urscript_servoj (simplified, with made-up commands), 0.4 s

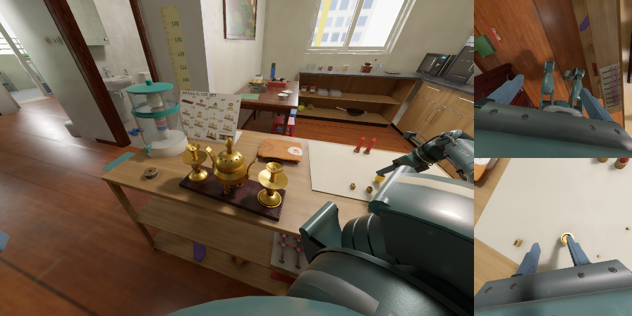R joints 113 113 -107 40 -75 72 -62, 127 -835 95, 45 -11 -88, -25 -97 0, 52. L joints 108 43 -65 118 -59 114 -95, 314 159 356, 0 0 -100, 0 -100 0, 110. Torso joints 335. Base. Head -37 36. Camera 99 -53 518, 65 -49 -59, -60 -80 0
right: servoj([1.9728, 1.9795, -1.8646, 0.7066, -1.3041, 1.2514, -1.0771])
right: rq_move(134)
left: servoj([1.8806, 0.7495, -1.1375, 2.0667, -1.0213, 1.9937, -1.6505])
left: rq_move(0)
set_torso([0.335])
set_base([0.000, 0.000, 0.0000])
set_head([-0.6460, 0.6290])

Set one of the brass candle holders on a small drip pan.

right: servoj([1.9668, 1.9842, -1.8571, 0.7188, -1.3073, 1.2506, -1.0705])
left: servoj([1.8792, 0.7536, -1.1367, 2.0678, -1.0217, 1.9939, -1.6536])
set_base([0.002, -0.034, -0.0002])
set_head([-0.6437, 0.6292])
